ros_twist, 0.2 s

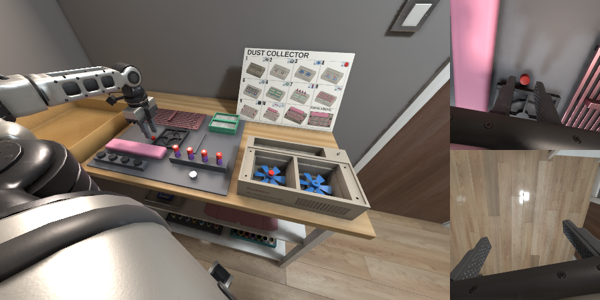R 398 -479 1091, 0 0 -100, 77 64 0, 110. L 308 567 862, 0 0 -100, 91 41 0, 29. Base. Head 37 44. Camera 105 50 1224, 57 44 -69, 61 -79 0

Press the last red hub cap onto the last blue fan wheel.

right_twist: {linear: {x: 0.000, y: 0.000, z: 0.000}, angular: {x: 0.00, y: 0.00, z: 0.00}}
right_gripper: {position: 0.110}
left_twist: {linear: {x: 0.000, y: 0.000, z: 0.000}, angular: {x: 0.00, y: 0.00, z: 0.00}}
left_gripper: {position: 0.029}
cmd_vel: {linear: {x: 0.000, y: 0.000}, angular: {z: 0.00}}
head: {pan: 0.00, tilt: 0.00}
